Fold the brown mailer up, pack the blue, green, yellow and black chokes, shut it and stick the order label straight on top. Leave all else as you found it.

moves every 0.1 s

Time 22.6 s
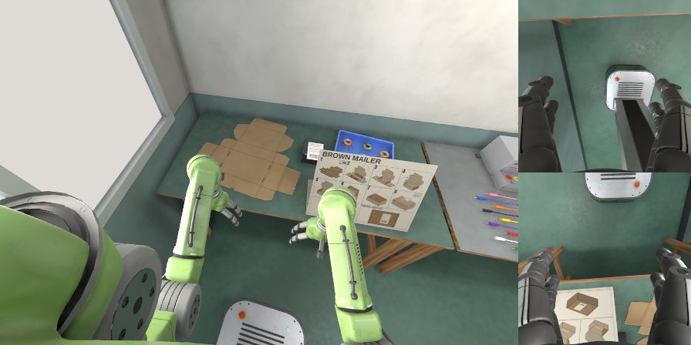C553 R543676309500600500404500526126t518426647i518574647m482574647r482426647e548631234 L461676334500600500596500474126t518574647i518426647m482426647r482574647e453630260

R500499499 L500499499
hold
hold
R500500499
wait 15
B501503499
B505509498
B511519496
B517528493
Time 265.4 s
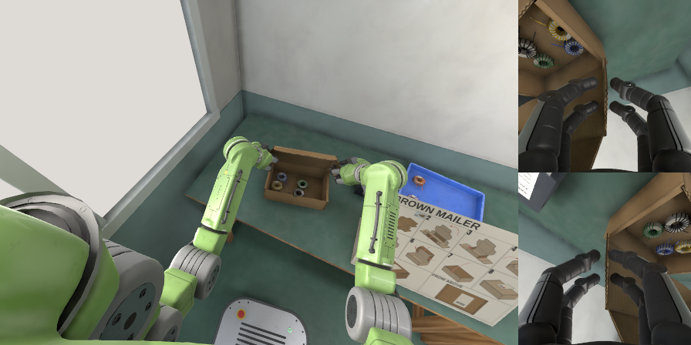C553 R572656369495575566411527462007t518488647i518512647m482514647r482486647e555629255 L505656384532574559430476567013t518513647i518484646m482486647r482514647e460634278

Rt500506500i500495500m500495500r500505500 Lt500495500i500504500m500505500r500495500
Rt500506500i500495500m500494500r500505500 Lt500495500i500504500m500505500r500495500
Rt500505500i500494500m500494500r500505500 Lt500495500i500505500m500505500r500495500
Rt500500499i500499500m500494500r500506500 Lt500494500i500505500m500505500r500495500
Rt500504498i500495498m500496498r500503499 Li500505500m500505500r500495500
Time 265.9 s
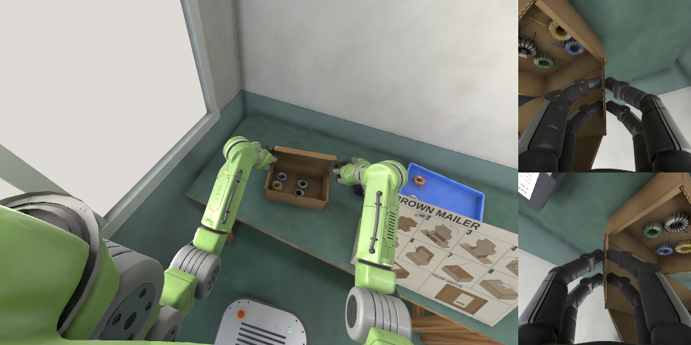C553 R572656369495574567411527462001t518492647i518509648m482509648r482492647e555629255 L505656384532574560430476567001t518506647i518490647m482492647r482509647e461634278

Rt500509496i500488494m500490495r500509496 Lt500498499i500501499m500502499r500498499
Rt500514494i500482491m500484492r500515492 Lt500495497i500508497m500509496r500492496
Rt500515493i500480490m500482491r500517491 Lt500490494i500515493m500515492r500485492
Lt500487493i500518491m500519490r500481490
Lr500482491
Rr500515492
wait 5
L499498498
hold
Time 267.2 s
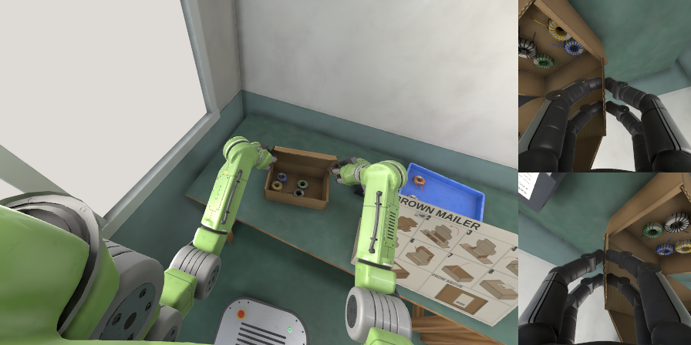C553 R572656369495575566412527462000t518494647i518508647m482508647r482494646e555629255 L505656384532574559430476567000t518505646i518491646m482493646r482507646e460634277

hold
hold
R494499499499506503500 L499498500498494498500
R489499500499513506500 L497498501496488496500
R485499501499516508500 L496498501495486495500
R485499502498516508500 L495498502495486494500
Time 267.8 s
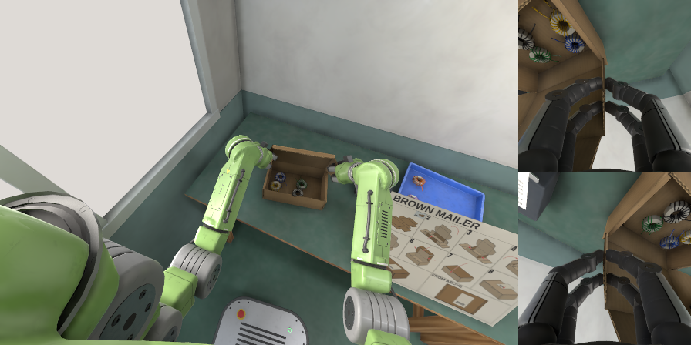C553 R568656369499575566405520476000t518494647i518507647m482507646r482494646e553629255 L504656385528575560421483558000t518505646i518492646m482493646r482506646e461634278

R485499503498516507500 L495498503495486494500
R485499503499517507500 L496498504495486495500
R485499503499517507500 L496498504495486496500r500485492
R485499503499517506500 L496499503495485496500
R485499503499517506500 L497499502496485495500
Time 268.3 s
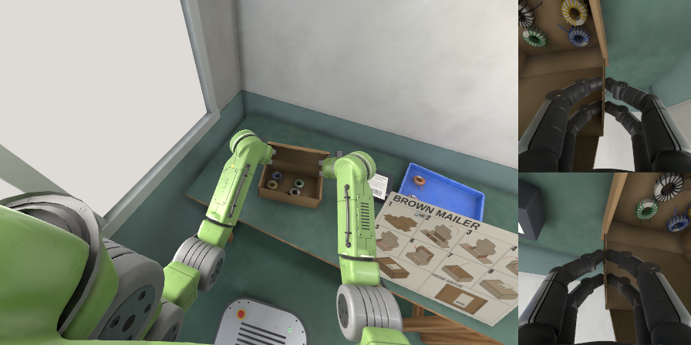C553 R561656371509578562400508505000t518494647i518507647m482508647r482494646e550627258 L502656387519578559407495537000t518505646i518492646m482492647r482505645e463631282

R486499503499517506500 L499499501497485495500
R487500502500517506500 L501501498498485495500r500486493
R489501501501516506500 L503502496500486494500
R491503497504515506500 L503506492504488494500
R492506494508514504500 L501510488509491494500
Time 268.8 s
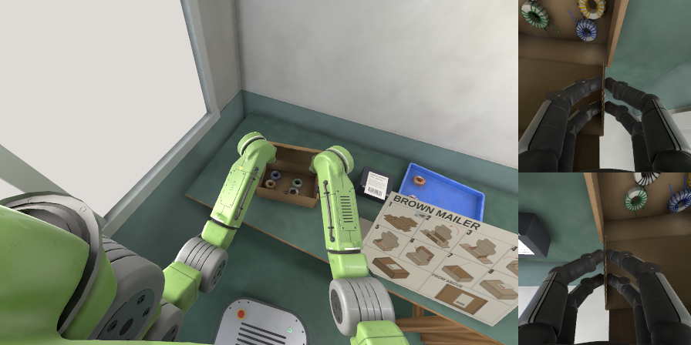C553 R555656372519578559406497534000t518494647i518507647m482507646r482494646e547626260 L503656386512577563401505513000t518505646i518492646m482492646r482506646e464632280

R493510490512509500500 L498514486512496495500
R495513488515504497500 L497516487514500496500
R496515487517500495500 L496517488515502497500
R497517487517497494500 L495518489515503498500
R499517487516496494500 L495519490515503498500
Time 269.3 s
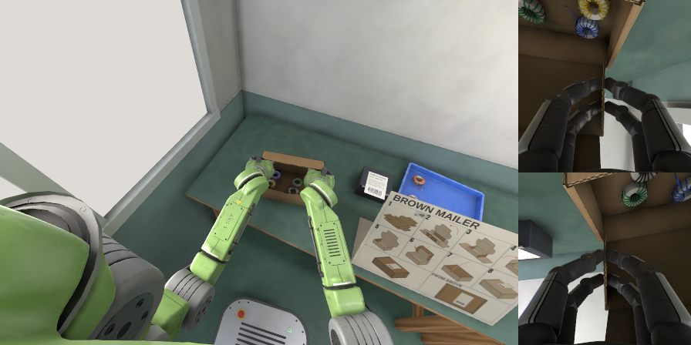C553 R553663367527559576408491539000t518494647i518507647m482507646r482494646e547635244 L502662381516557581401509513000t518505646i518492646m482492646r482506646e456639264

R499517488515496494500 L496518490514503499500
R499511492510498496500i500480489r500514493 L498512493509502499500
L499506497
hold
hold
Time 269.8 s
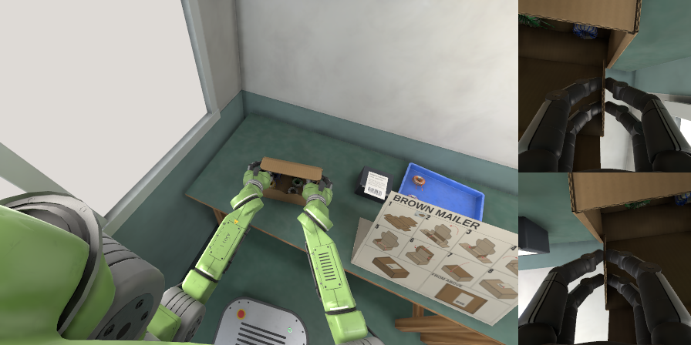C553 R553667364527545585407491535000t518494647i518507647m482507646r482494646e548638235 L501666379519545587402509517000t518505646i518492646m482493646r482506646e453642256

R499500499t500507497i500490495m500491496r500507497
Rt500501500i500499500m500499500r500501500
R500499499t500499500i500501500m500501500r500499500
R500500497499499500500t500498500i500501500m500502500r500499500
R499501491494498501500t500498499i500502499m500502499r500498499
R498503484488497502500t500498499i500503499m500502499r500498499
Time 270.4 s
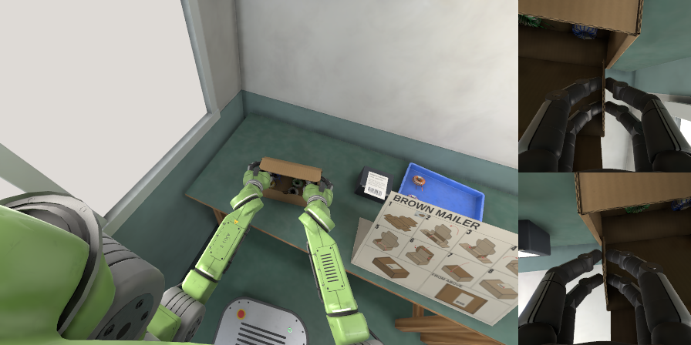C553 R552667361525551582406492533004t518490648i518509647m482510646r482491646e548638233 L501666378519545587402509517000t518505646i518492646m482493646r482506646e452642256

R497503480485496502500t500492499i500508500m500508500r500491500
R497503479484496502500t500487499i500512500m500512501r500486501
R497503479484496502500t500490500i500510500m500509501r500489501
R498503480485496502500t500496500i500506500r500494501
R507501485487498503500r500499500
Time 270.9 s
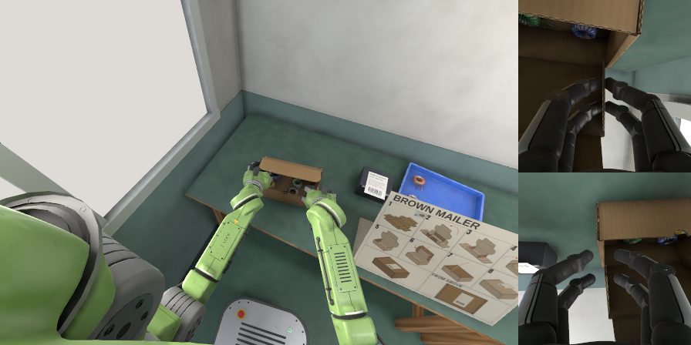C553 R551670350517572567404497528026t518478647i518521647m482520647r482479647e548634232 L501666379519545587402509517000t518505646i518492646m482493646r482506646e453642256

R518499490490500504500
R531499491494501503500 Lt501488494r500486494
R540499489
R545499488
R543499489
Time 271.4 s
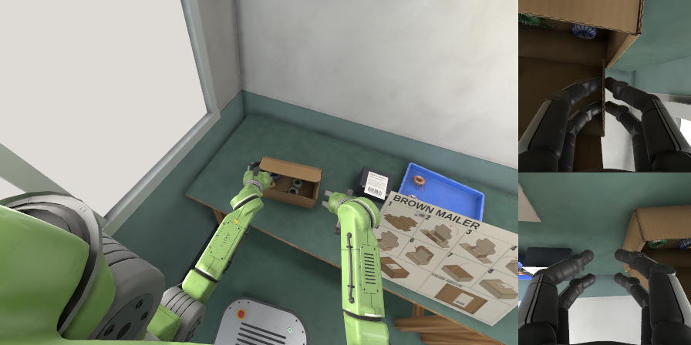C553 R570670345515577562404496529026t518479647i518521647m482521647r482479646e548632231 L501666379519545587402509517000t518505646i518492646m482493646r482506646e452642256

R527500493
R509500497
hold
hold
hold
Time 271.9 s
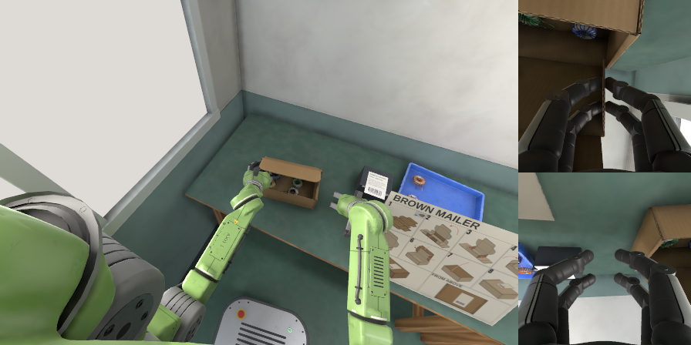C553 R574670344515577562404496529026t518479647i518521647m482521647r482479646e548632231 L501666379519545587402509517000t518505646i518492646m482493646r482506646e452642256

hold
hold
R500500500
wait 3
R498484498496490497500t500497500i500503500m500504500r500497500
R496469497492481495500
R496462497490477495500i500503500r500497500
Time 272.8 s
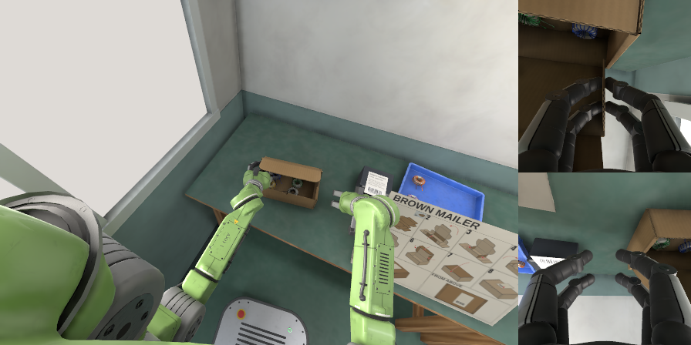C553 R573664343511580559401501516030t518477647i518523647m482523647r482477646e549631233 L501666379519545587402509517000t518505646i518492646m482493646r482506646e452642256

R495463497489476495500
R495462497489476495500
R495462497489476495500
R495463497489476495500
R494464498489476494500
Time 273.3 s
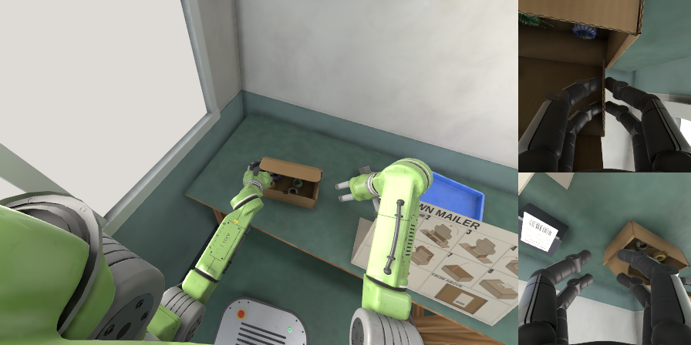C553 R570647342497589546403509477032t518476647i518524647m482525647r482476646e553621247 L501666379519545587402509517000t518505646i518492646m482493646r482506646e452642256

R487471501489476494500
R477480504489476495500
R465492509489476495500
R457500512489476495500
R453504513489476495500
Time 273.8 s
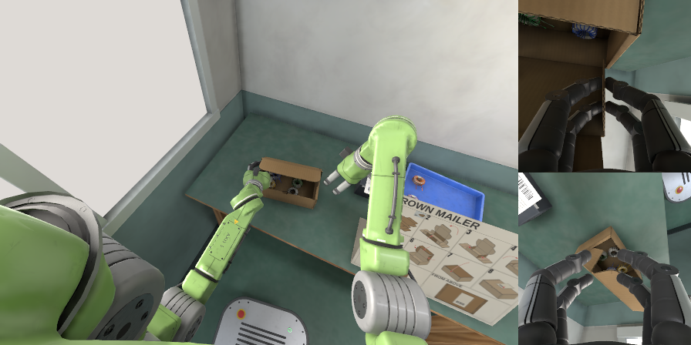C553 R556638344491597522427508433032t518476647i518524647m482525647r482476646e552609261 L501666379519545587402509517000t518505646i518492646m482493646r482506646e452642256

R453504514490477495500
R453504514490477495500
R453505513490477495500
R455507513491478495500
R460509511492480496500e480484526 Le500500502
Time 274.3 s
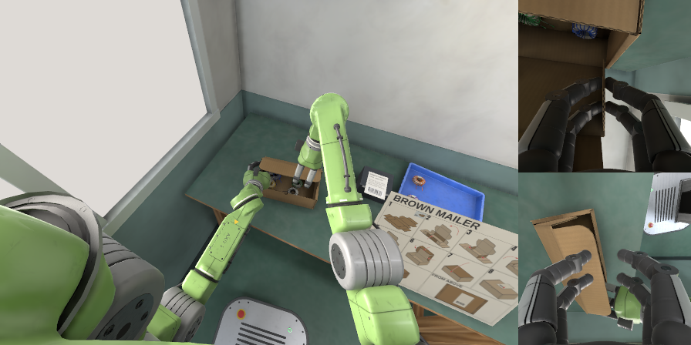C553 R532641351496600500462498408032t518476647i518524647m482525647r482476646e543600278 L501666378519545587402509517000t518505646i518492646m482493646r482506646e452642256

R475514506495487498500e487492514
R491517501e496505502
R499513498e500510498 Le501502501
hold
hold
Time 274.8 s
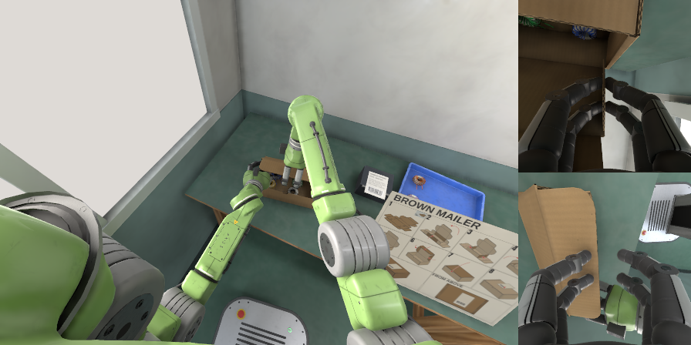C553 R525646353499600495473495404032t518476647i518524647m482525647r482476646e539599282 L501666378519544587402508517000t518505646i518492646m482493646r482506646e452642255

hold
Rr500498501 L500500498t500491496i500513494m500514494r500490496
Lt500497499i500505498m500505498r500496499
L500500498t500501500i500499500m500499500r500501500
Rr500497502 L499500497498500501500i500499500m500499500r500501500
L497502490494502503500t500501500i500498500m500498500r500502500
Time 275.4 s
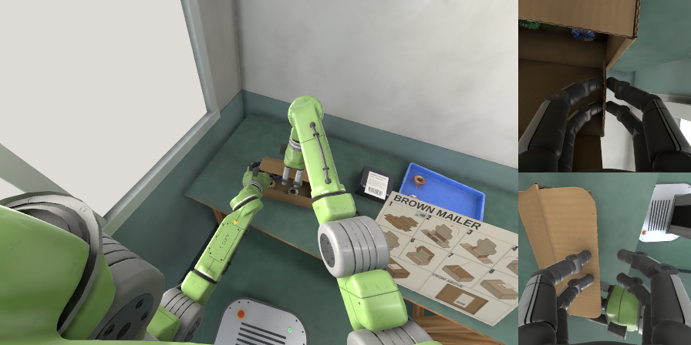C553 R525646353498600495473495404032t518476647i518524647m482525647r482476646e539599281 L500666377519546587402507517002t518508647i518491646m482491647r482508646e452642255

L495504483489504504500t500501499i500497500m500498500r500502500
Rr500498501 L494505479487505505500t500506499i500494500m500495500r500505500
L494505478487505506500t500513499i500489500m500488500r500511500
Rr500499500 L494505479487504506500t500513499i500490500m500490500r500511500
L493505481487504505500t500502500i500499500m500499500r500503500
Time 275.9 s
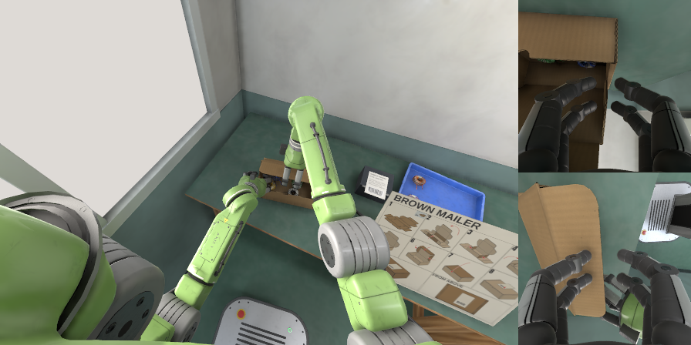C553 R525646353498600495472495404032t518476647i518524647m482525647r482474648e539599281 L497670366520566572403503524025t518521646i518480646m482481647r482519646e451639252

R501500499 L488503490488502503500t500501500i500497500m500497500r500504500
Rr500500499 L481499501490500502500t500504500i500495500m500495500r500506500
Rr500501499 L470499508494499501500r500506500
L461499511497499500500t500502500i500498500m500497500r500503500
L456497513497498497500t500505500i500495500m500496499r500506500
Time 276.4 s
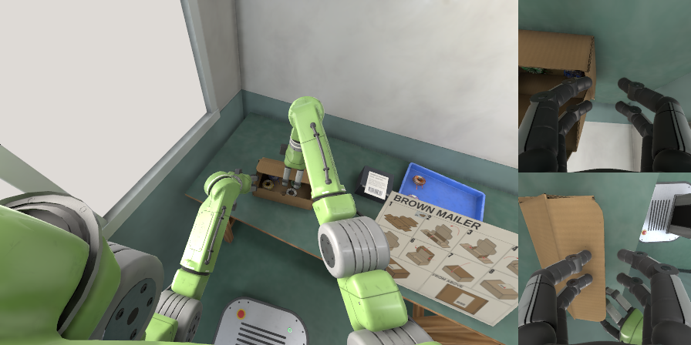C553 R525646353498600495472495404032t518476647i518524647m482525647r482475647e539599281 L482671368519575563403504524032t518524646i518476646m482476647r482524647e452638254

Rr500501500 L458493515496496494500t500510500i500490500m500491499r500510500
L472488519493494492500t500515500i500485500m500485500r500515500
L489484522491493489500t500517500i500482500m500482500r500518500
R500503497 L502481524490492488500t500518500i500481500m500481500r500519500
R499507494r500501500 L508481524490491487500t500518500i500481500m500481500r500519500
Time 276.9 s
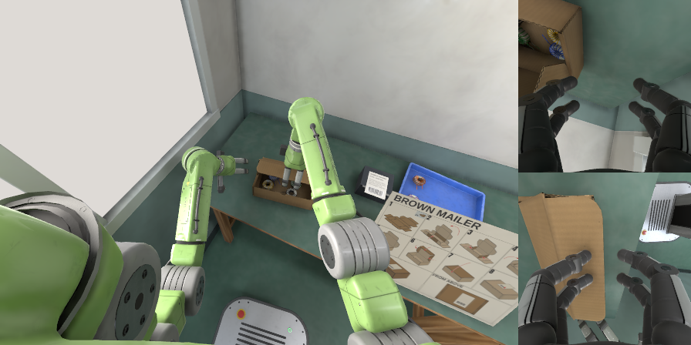C553 R525647352498600495472495404032t518476647i518524647m482525647r482475647e540600281 L474664379527579555404525511077t518547646i518454647m482454647r482546647e454635268

R499509491 L511480524490491487500t500518500i500481500m500481500r500519500
R499509491 L511480523490492487500t500517500i500481500m500482500r500519500
R499505494 L510480523490492487500t500516501i500481500m500482500r500518500
L510480523490491487500t500514500m500487500r500513500
L510480523489491487500t500507500
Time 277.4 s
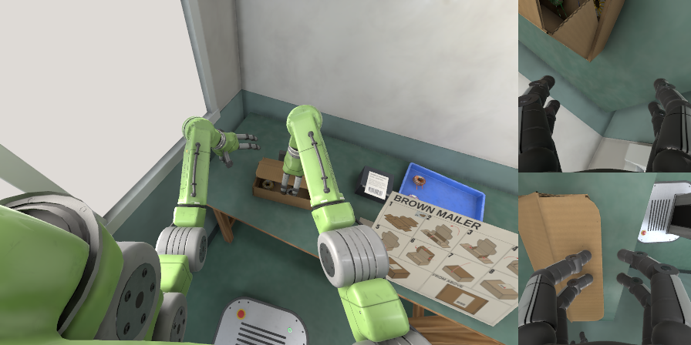C553 R524650350498600495472495404032t518476647i518524647m482525647r482475647e540602278 L480654392539581544413548489126t518573647i518427647m482427647r482573647e454626288

Rr500501500 L510480523490492487500m500498500r500502500
L510480524490492487500
L510482523490492487500
L512482522491492487500
L515484519491492487500
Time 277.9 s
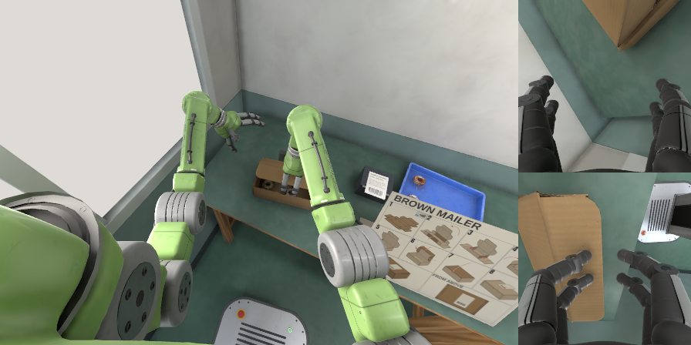C554 R524650349498600495472495404032t518476647i518524647m482525647r482476646e539602278 L485645403551578537428562468126t518574647i518426647m482426647r482574647e453615305

L523489514490491486500
L532495509490491486500
L542502502491492487500
L549506497491492488500
L552509495491492487500
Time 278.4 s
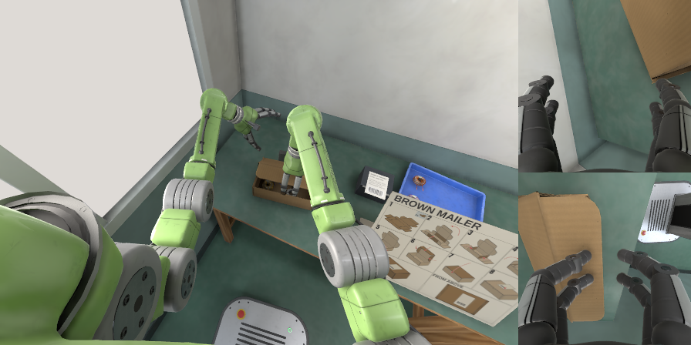C554 R524650349498600495472495404032t518476647i518524647m482525647r482476646e539602278 L506645407564570531453569445126t518574647i518426647m482426647r482574647e458611311

L551510495491492487500
L548512494492493489500
L544513494493495491500
Rr500499500 L538513494496497494500
L532514494499498497500
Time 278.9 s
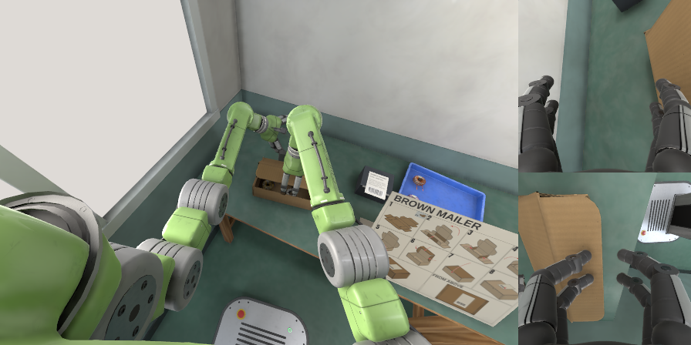C554 R524650349498600495472495404032t518476647i518524647m482525647r482476646e539602278 L529651405572562530470567432126t518574647i518426647m482426647r482574647e465613311

L527516493500499499500
Rt500499500 L524515493
L515509495
L505503498
hold
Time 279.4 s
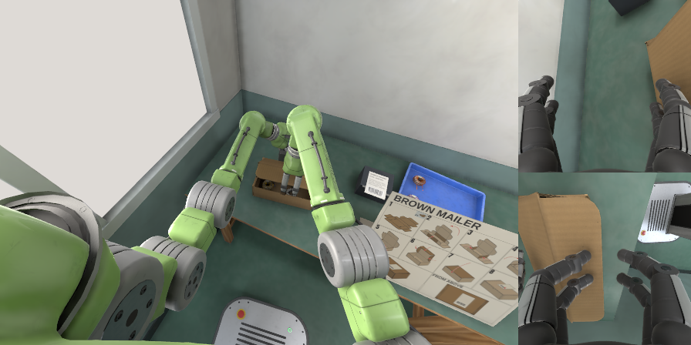C554 R524650349498600495472495404033t518475647i518524647m482525647r482476646e539602278 L537657403572562530470567432126t518574647i518426647m482426647r482574647e469614310

hold
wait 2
Rr500500501
R501500498
hold
hold
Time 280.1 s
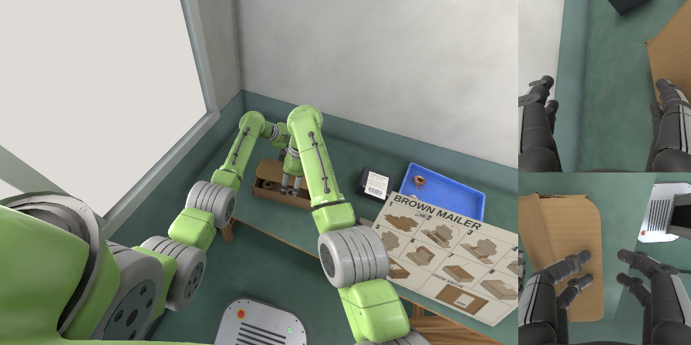C554 R524650349498600495472495404033t518475647i518524647m482525647r482476647e539602278 L537657403572562530470567432126t518574647i518426647m482426647r482574647e470614310

hold
L496502495498500500500
R499500497 L492505491497500501500
R493498487499500500500r500499500 L493503490500500500500
R486496477497500501500 L496500492504500499500
R485501476497501501500r500500499 L499498495504500499500
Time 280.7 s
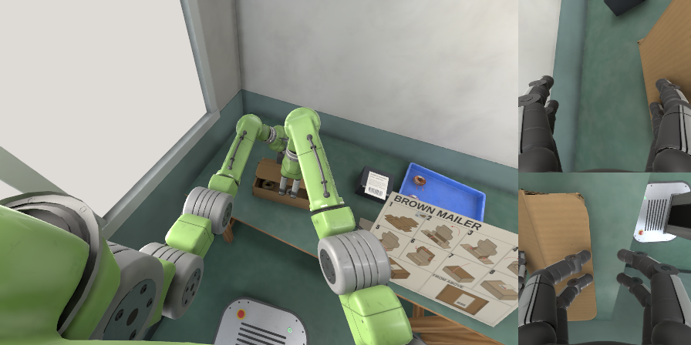C554 R521650344498600493472493404033t518475647i518524647m482525647r482475647e539602274 L535658400573562530471567432126t518574647i518426647m482426647r482574647e468617307

R489508483
R495512494499500500500 L500500498501500500500
R500514502500500500500 L500500498502500499500t501502499
R502520504506500498500 L500500497503500499500
R502527503513500496500r500496501 Lt501504498
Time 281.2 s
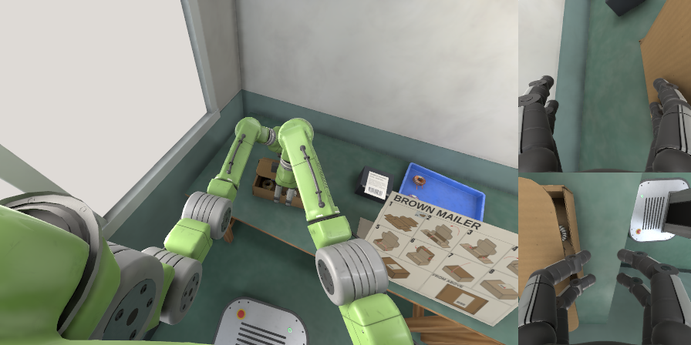C554 R519656342499600495472495404033t518475647i518524647m482525647r482480645e538607271 L535657400573560533472571435126t518571648i518426647m482426647r482574647e467619305

R504529508517500495500 L499501495502500500500
R506526516518500495500r500494502 L499501495503500499500t500506497r500501499
R507520520518500495500r500492502 L500501496t500507497
R507515520519500495500r500490502 Lt500509497
R506514518519501495500r500488502 L500503495502500500500t501511496r500502499
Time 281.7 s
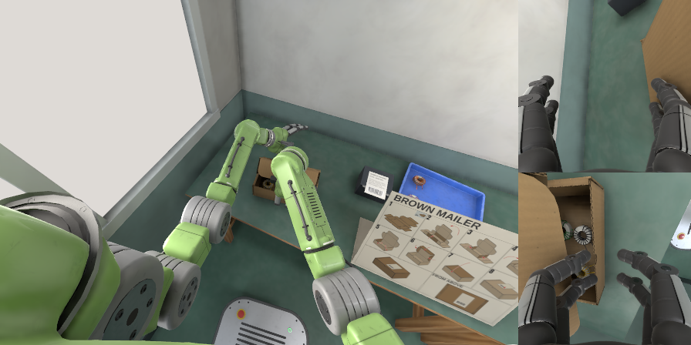C553 R522669351508596526473527408033t518475647i518524647m482525647r482482646e539623262 L535656400574557535473573438126t518569648i518426647m482426647r482573647e467620304

R504515514519501495500r500487502 L498504490506500499500t501512496r500501500
R503515507517501495500r500487502 L497505485512500497500t501513495
R501516501515500496500r500488502 L496506481516500495500t500513494
R500516497509500498500r500490501 L496507480518501496500t500513494
R499513496 L498509481518501498500t500514494
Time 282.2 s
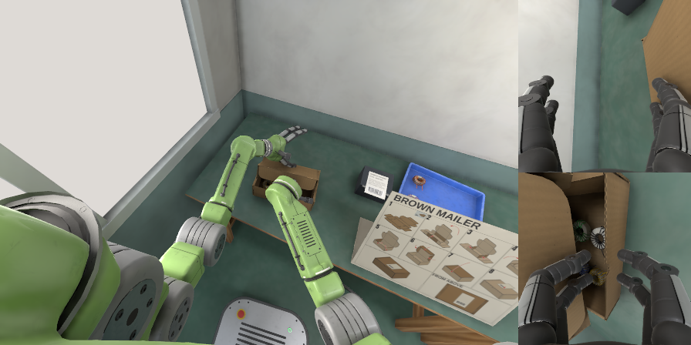C553 R523677355515585550476552418033t518475647i518524647m482525647r482475647e541631252 L533656395577544546477586455126t519570648i518426647m482426647r482574647e463629292

R498511494 L501511484514502503500t500515494
R498510493500500500500 L504514487510503507500t499516493
R499505495 L504512492506502507500
Rr500493500 Lt499516493
Rt500501500 Lt499517492
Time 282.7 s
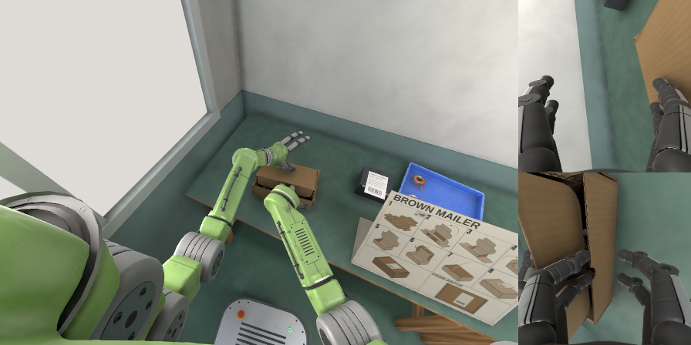C553 R522681352515585551477553419034t518475647i518524647m482525647r482475647e541633249 L534657391575541551470591470126t519570648i518426647m482426647r482574647e463632286

Rr500493501 Lt499518492
Ri500499500m500499500r500493501
R503496498m500498499r500498500 L501509497500501502500t499519491
R507492493t500507498i500490497m500490497r500508498 L502511496501502503500
R519485489t500508498i500490497m500489497r500509498 L502511495503503504500t499519491
